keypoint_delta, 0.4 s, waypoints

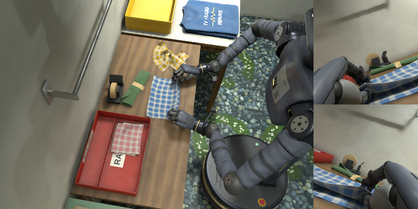R 143 1292 988, -71 63 -32, -68 -73 9, 0, tips 16 43 122, 23 56 124, 7 56 123, -10 43 56, -22 41 51. L 117 1291 782, -61 63 49, 68 73 -8, 0, tips 15 -43 122, 23 -56 124, 6 -55 123, -10 -43 56, -22 -42 51. Base. Camera 2099, 3 84 54, 100 -3 0

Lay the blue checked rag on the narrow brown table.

R498498501503503501497497501t500494501i500503501m500503501r500498506l501498506 L498499499501502501495495502t500506502i500497501m500496501r500502506l501502505
